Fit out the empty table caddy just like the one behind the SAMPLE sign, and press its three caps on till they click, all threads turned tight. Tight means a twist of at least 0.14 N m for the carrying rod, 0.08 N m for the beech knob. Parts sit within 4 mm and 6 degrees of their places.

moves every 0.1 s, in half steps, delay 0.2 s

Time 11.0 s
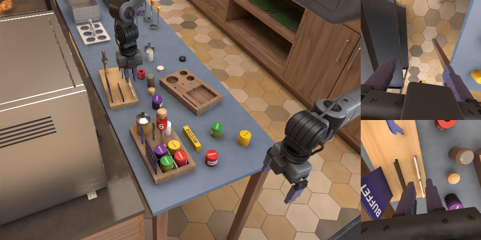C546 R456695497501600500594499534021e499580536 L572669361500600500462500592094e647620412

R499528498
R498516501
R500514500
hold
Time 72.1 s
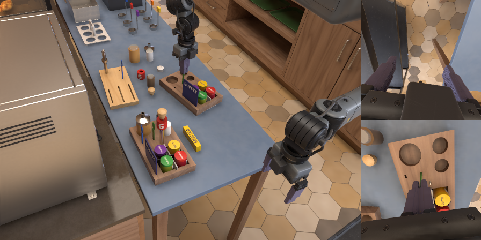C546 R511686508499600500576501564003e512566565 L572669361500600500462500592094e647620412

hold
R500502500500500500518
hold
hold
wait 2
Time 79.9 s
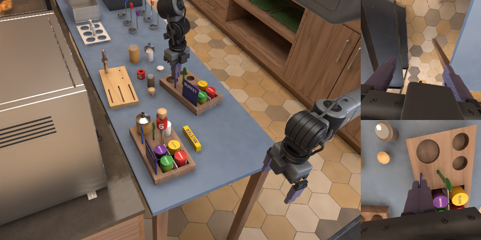C546 R503686501499600500577501564003e508568559 L572669361500600500462500592094e647620412

hold
R500502500500500500540
R500502500500500500540
R500502500500500500540
R500502500500500500540
R500500500500500500534
hold
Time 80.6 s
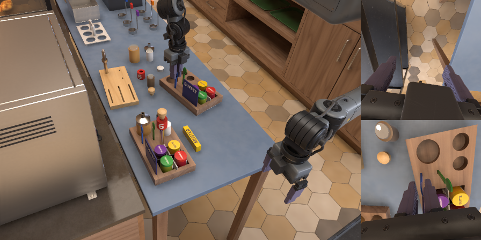C546 R503687501499600500577501564024e508568559 L572669361500600500462500592094e647620412

hold
hold
hold
hold
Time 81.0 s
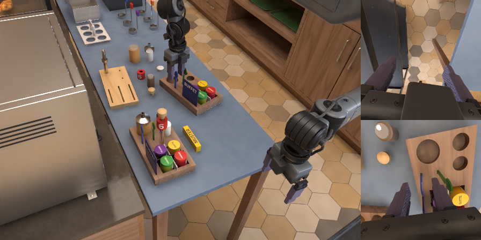C546 R503687501499600500577501564043e508568559 L572669361500600500462500592094e647620412

hold
hold
R500492500
R500480500
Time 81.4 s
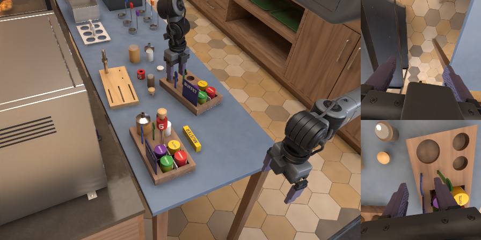C546 R502687501499600500577501564051e508568559 L572669361500600500462500592094e647620412

R500466500
R500454500
R495458510
R488478526500498500500e510476520
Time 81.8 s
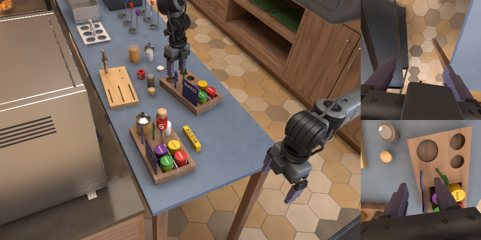C546 R503681501499600500577501564051e508566560 L572669361500600500462500592094e647620412

R475494552500494500500e519474527
R458498582500490500500
R449500604500488500500
R443500611500486500500
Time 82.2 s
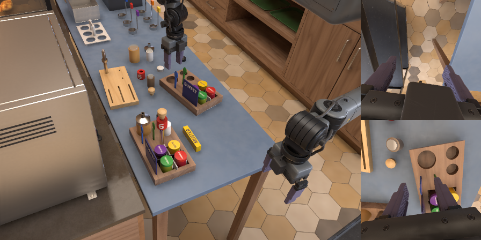C546 R497677512499600500574501568051e513559568 L572669361500600500462500592094e647620412

R444500613500486500500
R442500613500488500500
R442508613502488499500
R442520613502486499500
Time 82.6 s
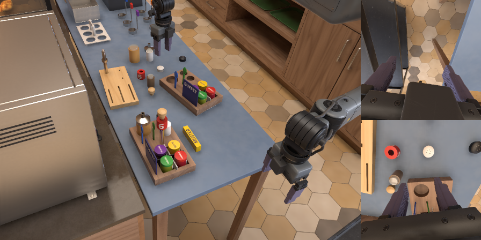C546 R486677534500600499567501574051e520555574 L572669361500600500462500592094e647620412

R447540605500486500500
R455562591500490500500e471530473
R467564566501492502500e464536466
R480546533
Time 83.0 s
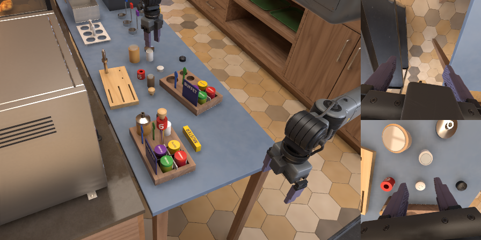C546 R474683558501600500560500580051e521556575 L572669361500600500462500592094e647620412

R495528515
hold
hold
R499500498500500500500
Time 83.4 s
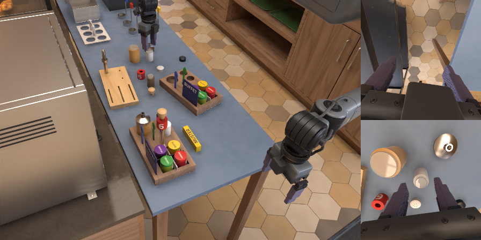C546 R470692565500600500558500582051e515562569 L572669361500600500462500592094e647620412

hold
hold
R501508497
R501518497
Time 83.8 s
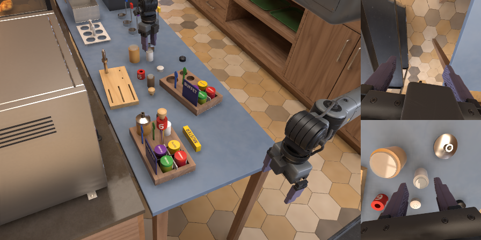C546 R470692565500600500558500582051e515562569 L572669361500600500462500592094e647620412

R501532497
R501540502
R500538500
R502528499
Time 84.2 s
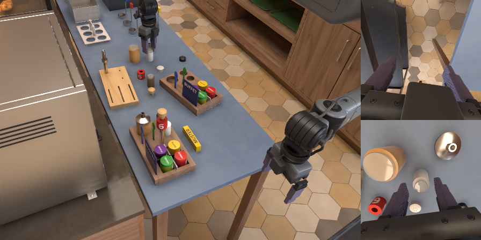C546 R470699565500600500558500582051e513567566 L572669361500600500462500592094e647620412

R500514500
R500504500
hold
hold
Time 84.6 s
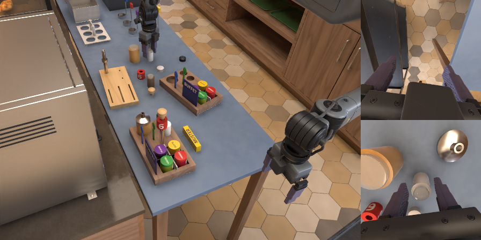C546 R471702564500600500558500582051e513570564 L572669361500600500462500592094e647620412

R500500500500500500460
R500500500500500500460
R500500500500500500460
hold
R501500502500500500460
R500500500500500500490
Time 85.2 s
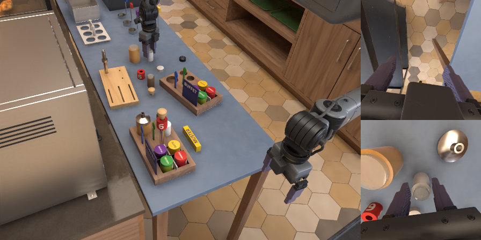C546 R471702564500600500558500582033e513570564 L572669361500600500462500592094e647620412

R500498500500500500490
R500488500500500500490
R505476496
R519458482
R536446465
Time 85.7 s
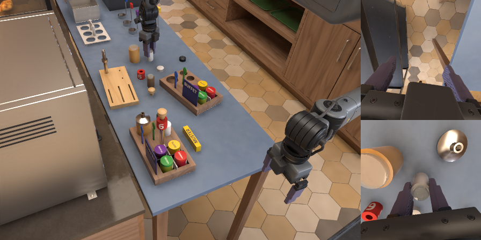C546 R471701564500600500558500582032e514567566 L572669361500600500462500592094e647620412

R558456444
R576476429499500498500
R584492422
R585498419
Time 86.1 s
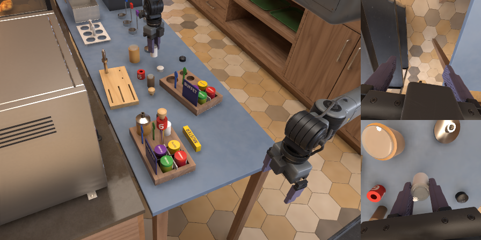C546 R478692557499600500558500582032e519560572 L572669361500600500462500592094e647620412

R585500419
R586500421e496506495
R584500422e489510489
R582500422
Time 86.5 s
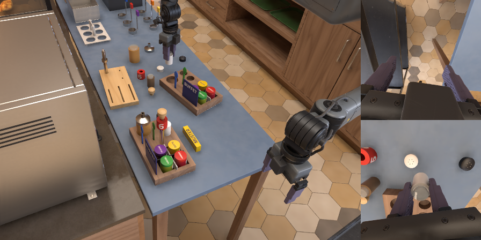C546 R497691540500600500558500582032e522559575 L572669361500600500462500592094e647620412

R573500432
R557500447
R533504468
R516510486
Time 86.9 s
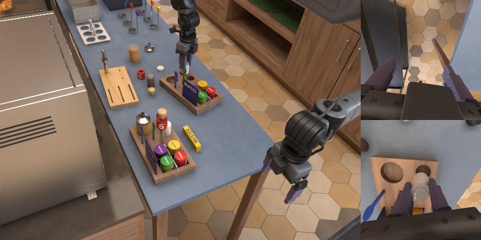C546 R516691522500600500558500582032e519564572 L573669361500600500462500592094e647620412

R505508496
hold
hold
R500504500
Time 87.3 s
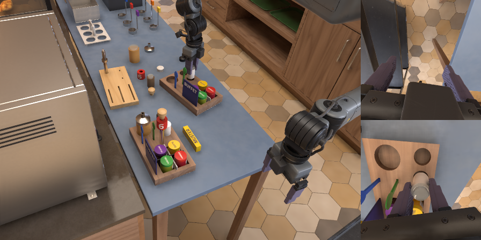C546 R520692519500600500558500582032e518565570 L572669361500600500462500592094e647620412

R500510500
R500518500
R500526500
R502524499
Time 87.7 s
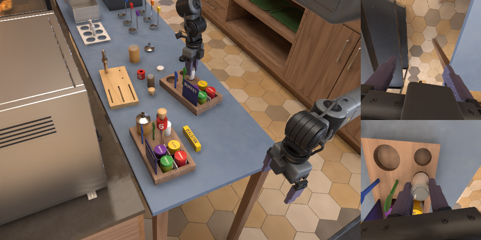C546 R520694519500600500558500582032e518566570 L572669361500600500462500592094e647620412

R500518500
R501510502
hold
hold
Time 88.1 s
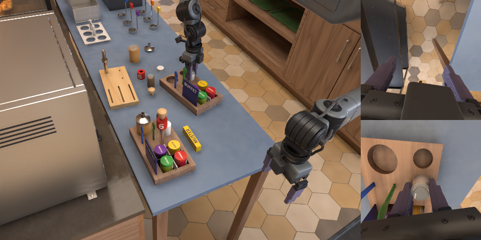C546 R520698519500600500558500582032e517569568 L572669361500600500462500592094e647620412

R500502500500500500519
hold
hold
hold
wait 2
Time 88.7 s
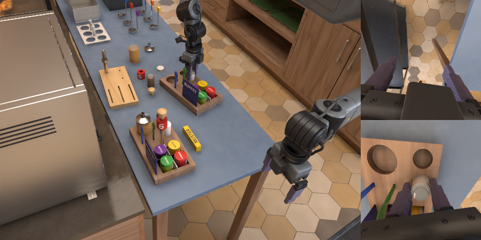C546 R520699519500600500558500582044e517569568 L572669361500600500462500592094e647620412

R500498500
R500486500
R498468501
R498444501
R496426501
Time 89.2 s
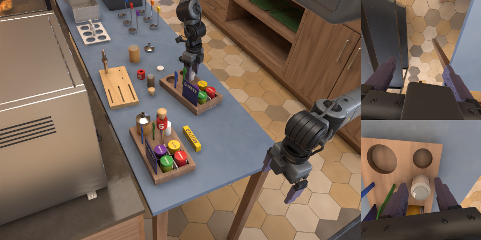C546 R520698519500600500558500582051e517569568 L572669361500600500462500592094e647620412

R481434513
R461454527
R435476548
R411492565
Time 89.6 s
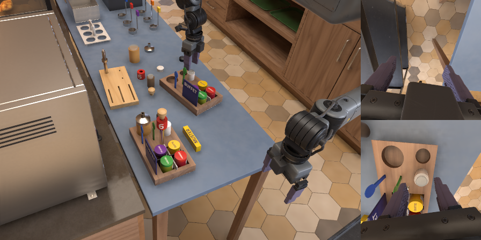C546 R517683521500600500558500582051e523558576 L572669361500600500462500592094e647620412

R399502574
R397510573
R410532561e473510480
R430556547e460524466
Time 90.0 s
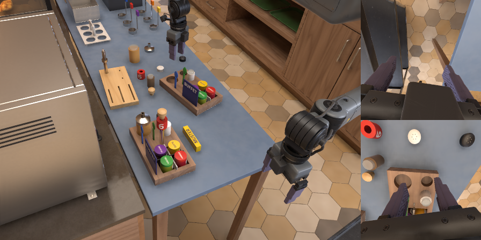C546 R497681535500600500558500582051e524556577 L572669361500600500462500592094e647620412

R459576528e462540461
R485584512
R499568503
R500542500
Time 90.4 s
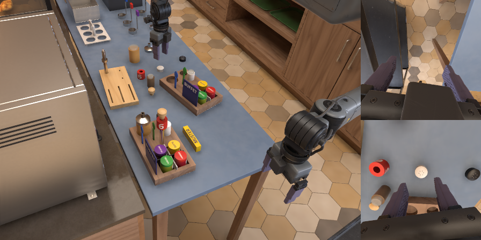C546 R484695544501600499558500582051e516564569 L572669361500600500462500592094e647620412

R501518502
hold
R500500500
hold
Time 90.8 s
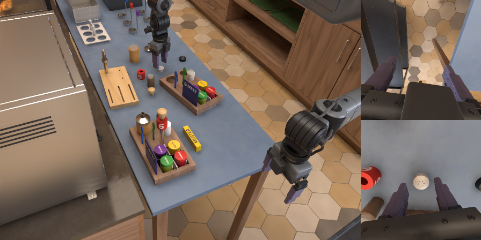C546 R484703544500600499558500582051e514568566 L572669361500600500462500592094e647620412

hold
R502508499
R502516499503500501500
R502522499
R502522499500500500500
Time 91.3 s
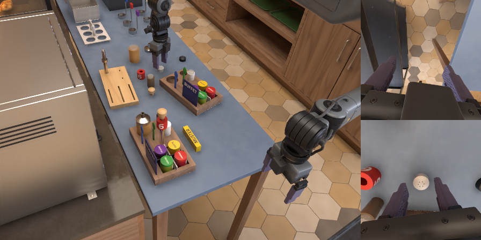C546 R484703544500600500558500582051e514568566 L572669361500600500462500592094e647620412

R500520500
R498516501
hold
hold
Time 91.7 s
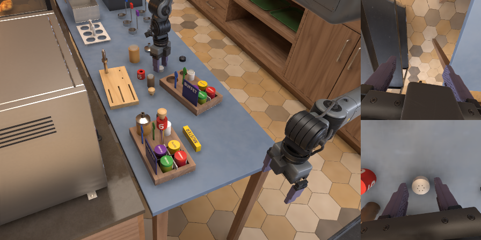C546 R485709544500600500558500582051e513572563 L572669361500600500462500592094e647620412

hold
R500500500
hold
R500500500500500500460
R500500500500500500460
R500500500500500500460
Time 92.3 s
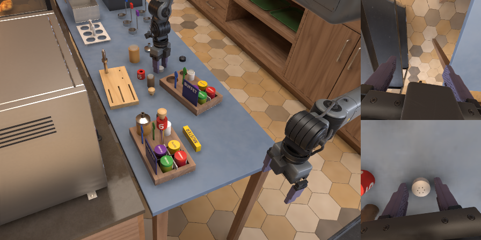C546 R485709544500600500558500582051e513572563 L572669361500600500462500592094e647620412

R500500500500500500460
R500500500500500500467
hold
R502494499
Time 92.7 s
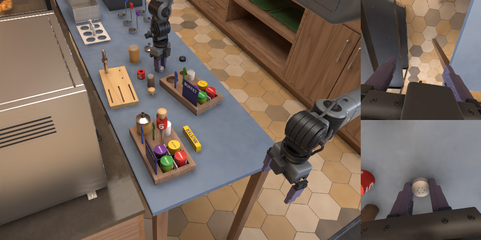C546 R485709544500600500558500582033e513572563 L572669361500600500462500592094e647620412

R505482496
R519462487
R539440473
R561426458
R577424448
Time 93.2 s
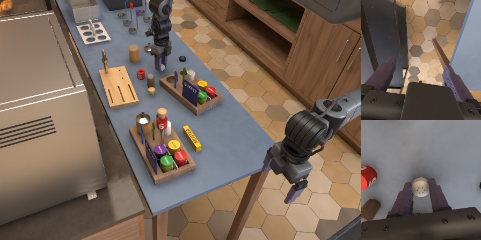C546 R486705542500600500558500582033e514569566 L572669361500600500462500592094e647620412

R586434438
R593450434
R588470437
R578492445e490510491
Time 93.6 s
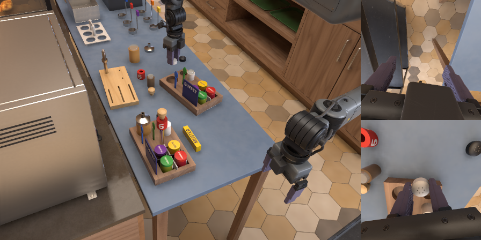C546 R502689532499600500558500582033e521560574 L572669361500600500462500592094e647620412

R554510463
R528520479
R514520493
hold
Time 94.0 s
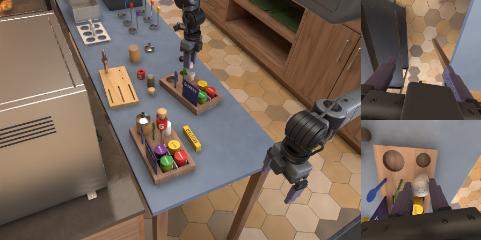C546 R519687520500600500558500582033e519562572 L572669361500600500462500592094e647620412

hold
hold
hold
R499504498
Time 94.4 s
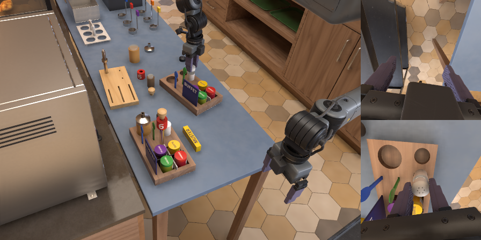C546 R520689519500600500558500582033e519563572 L572669361500600500462500592094e647620412

R499510498
R500514500
R500516500
R500516500
R500516500
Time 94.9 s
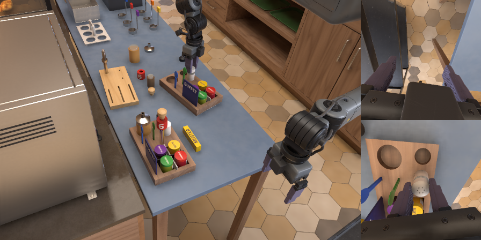C546 R520690519500600500558500582033e519564571 L572669361500600500462500592094e647620412

R500514500
R500516500
hold
R500510500
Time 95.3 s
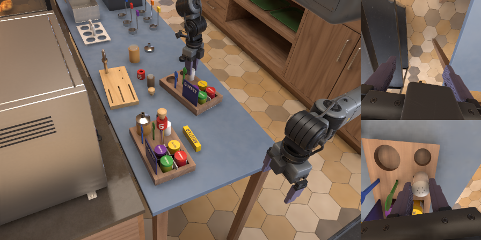C546 R520693519500600500558500582033e518566570 L572669361500600500462500592094e647620412

R500500500
R500492500
R500486500
R500484500
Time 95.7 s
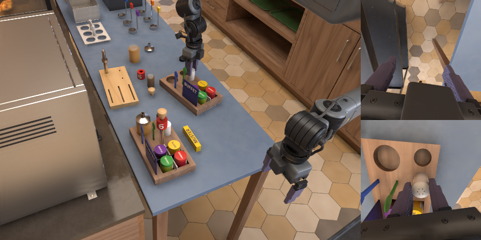C546 R520693519500600500558500582033e518566570 L572669361500600500462500592094e647620412

R500490500
hold
hold
R500508500
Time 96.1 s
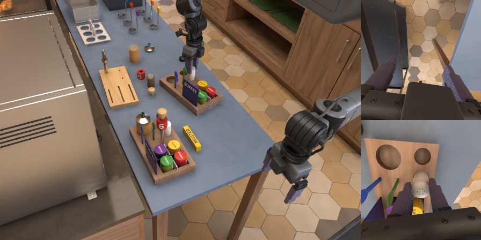C546 R520691519500600500558500582033e519565571 L572669361500600500462500592094e647620412

R500516500
R500516500
R500512500
R500506500
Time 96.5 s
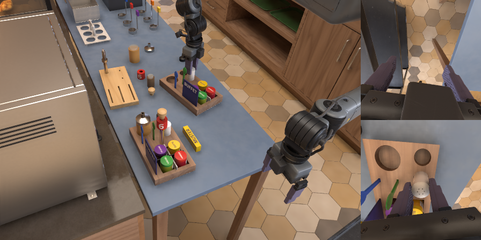C546 R520693519500600500558500582033e518566570 L572669361500600500462500592094e647620412

hold
hold
R500506500500500500519
hold
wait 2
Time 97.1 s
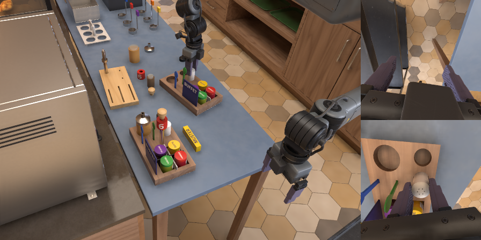C546 R520693519500600500558500582033e518566570 L572669361500600500462500592094e647620412

hold
hold
R500492500
R500478500
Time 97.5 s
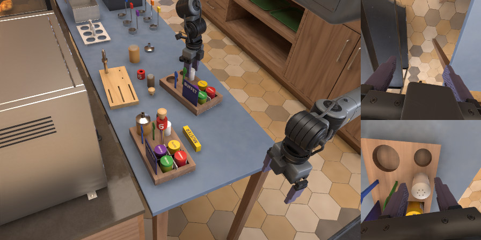C546 R520694519500600500558500582052e518567570 L572669361500600500462500592094e647620412

R500456500
R500434500
R489430500
R476444498
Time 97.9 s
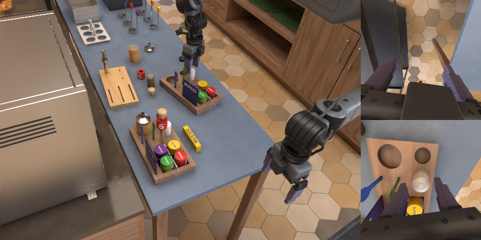C546 R520685519500600500558500582052e521562574 L572669361500600500462500592094e647620412

R448466492
R414486487e471498479
R387498484e458504467
R374500483e452508458
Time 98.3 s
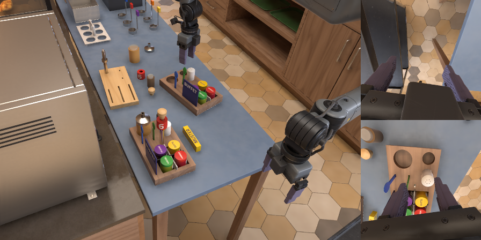C546 R511677518500600500558500582052e521558575 L573669361500600500462500592094e647620412

R379506483e450510452
R387518484
R415538489
R450562493
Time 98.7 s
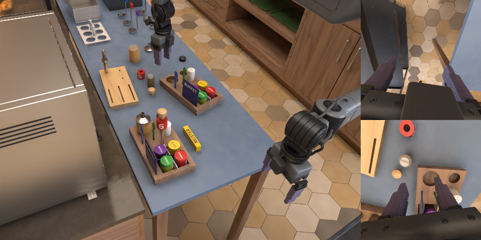C546 R485678514500600500558500582052e512559566 L572669361500600500462500592094e647620412

R480566499
R496550500
R500530500
hold
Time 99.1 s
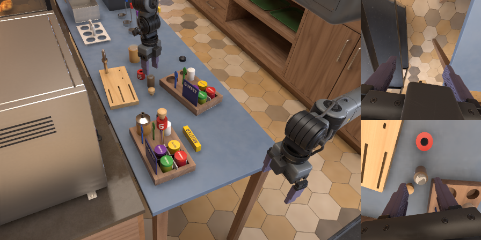C546 R475690513500600500558500582052e505566556 L572669361500600500462500592094e647620412

R500502500
hold
hold
R500508500
R502518499
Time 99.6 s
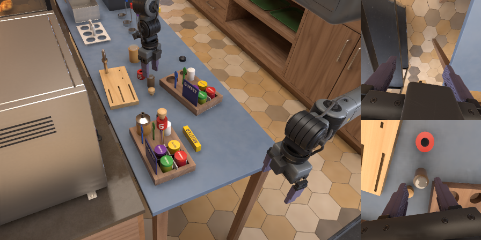C546 R475692513500600500558500582052e505569555 L572669361500600500462500592094e647620412

R502530499
R501538502
R500536500
R500528500
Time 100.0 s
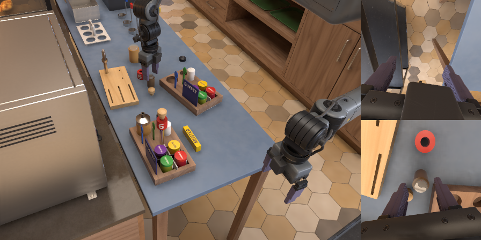C546 R475697513500600500558500582052e504571553 L572669361500600500462500592094e647620412

R500516500
hold
R500500500
hold
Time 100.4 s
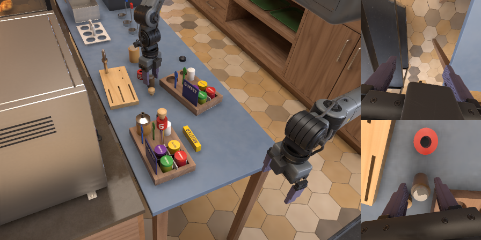C546 R476703513500600500558500582052e504575550 L572669361500600500462500592094e647620412

R499498498498500501460
R500500500500500500460
R501500502500500500460
hold
R500500500500500500462
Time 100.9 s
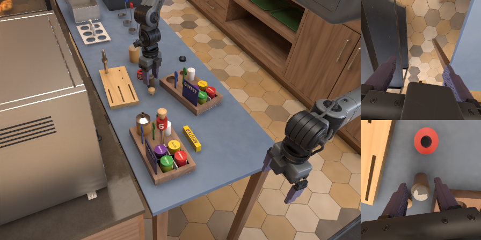C546 R475702513500600500558500582052e504575550 L572669361500600500462500592094e647620412

hold
R500498500
R500488500
R500472500
